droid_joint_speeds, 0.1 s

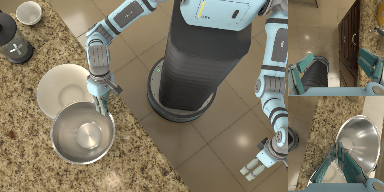R joints 36 46 114 -127 112 -42, 452 -364 220, 50 4 -87, 77 -48 42, 9. L joints 59 0 72 0 -115 -136, 568 211 180, 28 0 -96, 67 -71 20, 120. Torso joints 437. Camera 657 -187 1166, -27 -4 -96, -14 99 0

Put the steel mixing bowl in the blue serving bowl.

[-0.11, 0.63, 0.29, 0.41, -0.04, 0.97, 0.99, 0.00, -0.01, 0.01, -0.01, -0.01, 0.00, 0.00, 0.000]
